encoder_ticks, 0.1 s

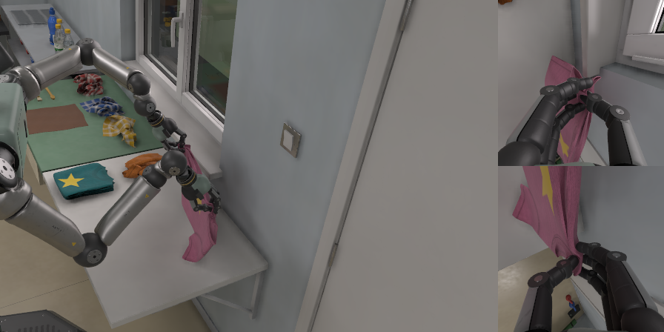R joints 36 3 -22 102 33 -101 -16, 689 -137 1052, 58 6 -81, 81 9 59, 3, tips 0 -13 144, 23 2 145, 0 8 148, -23 -1 146. L joints 104 44 -103 108 -71 -25 -23, 649 229 1050, 58 6 -81, 81 9 58, 0, tips 0 7 144, 23 8 140, 0 -11 148, -23 2 144. Torso joints 767. Base. Camera 321 -1327 2049, 31 77 -55, 95 -29 12
2455,2083,1799,3207,2429,899,1868,3,0,-13,144,23,2,145,0,8,148,-23,-1,146,3233,2554,879,3278,1240,1768,1791,0,0,7,144,23,8,140,0,-11,148,-23,2,144,767,0,0,2048

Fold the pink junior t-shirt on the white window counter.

2470,2102,1789,3232,2433,897,1890,0,0,12,130,23,-8,139,0,-9,139,-23,-13,139,3260,2553,874,3276,1258,1765,1770,0,0,-15,130,23,7,141,0,9,139,-23,11,140,766,0,0,2048
